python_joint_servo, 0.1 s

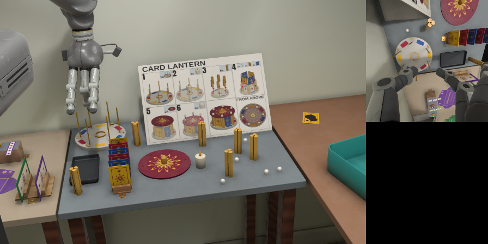R joints -26 79 -43 75 37 66 127, 664 -3 151, -13 -1 -99, -99 -8 13, 44, tips 0 -35 175, 30 125 157, 0 33 178, -30 125 157. Torso joints 907. Camera -506 -407 688, 88 11 -46, 9 -99 -6
arm.servo_j([-0.453, 1.373, -0.753, 1.311, 0.654, 1.148, 2.217])
arm.gripper.move(0.044)
arm.move_thumb(0.000, -0.035, 0.175)
arm.move_index(0.030, 0.125, 0.157)
arm.move_middle(0.000, 0.033, 0.178)
arm.move_ring(-0.030, 0.125, 0.157)
torso.move(0.907)

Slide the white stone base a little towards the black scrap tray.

arm.servo_j([-0.452, 1.371, -0.751, 1.316, 0.661, 1.141, 2.216])
arm.gripper.move(0.045)
arm.move_index(0.030, 0.124, 0.157)
arm.move_ring(-0.030, 0.124, 0.157)
